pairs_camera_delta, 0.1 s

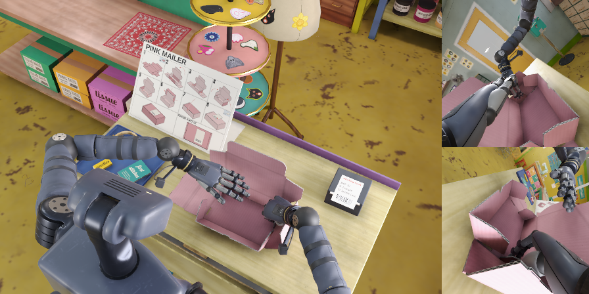R 178 232 1492, 20 33 92, -83 -44 34, 0, tips 13 41 123, 23 52 125, 6 54 124, -10 42 56, -22 42 51. L -4 147 1463, 40 58 71, -80 -14 58, 29, tips 56 -104 74, 27 -143 97, 4 -153 102, -18 -144 98, -40 -120 89. Base. Camera 2190, 1 -64 -76

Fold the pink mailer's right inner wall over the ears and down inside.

R: position x=+0 y=+8 z=+8 rotation rx=-0.9 ry=-0.1 rz=+0.0 thumb thumb_x=+4 thumb_y=+19 thumb_z=-8 index index_x=-2 index_y=-9 index_z=-4 middle middle_x=-1 middle_y=-7 middle_z=-3 ring ring_x=+0 ring_y=+0 ring_z=+0 little little_x=+1 little_y=-1 little_z=+1 | L: position x=-9 y=+14 z=+15 rotation rx=+3.6 ry=+4.3 rz=-1.6 thumb thumb_x=+0 thumb_y=+0 thumb_z=+0 index index_x=+0 index_y=+0 index_z=+0 middle middle_x=+0 middle_y=+0 middle_z=+0 ring ring_x=+0 ring_y=+0 ring_z=-1 little little_x=-1 little_y=-2 little_z=-4 | base forward=+0 left=+0 turn_left=+0.0
